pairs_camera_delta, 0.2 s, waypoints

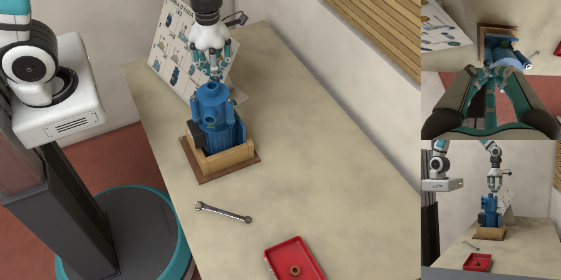R 5 -192 1005, 8 67 74, -46 68 -57, 8, tips 0 -12 146, 11 -4 146, 7 9 146, -7 9 146, -12 -4 146. Base. Camera 973, -8 -62 -78

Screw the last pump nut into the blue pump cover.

position x=-5 y=+3 z=-6 rotation rx=-1.5 ry=-16.3 rz=-18.8 grip=-8 thumb thumb_x=+0 thumb_y=+2 thumb_z=-1 index index_x=-2 index_y=+1 index_z=-1 middle middle_x=-2 middle_y=-2 middle_z=-1 ring ring_x=+1 ring_y=-1 ring_z=-1 little little_x=+3 little_y=+1 little_z=-1 | base forward=+0 left=+0 turn_left=+0.0
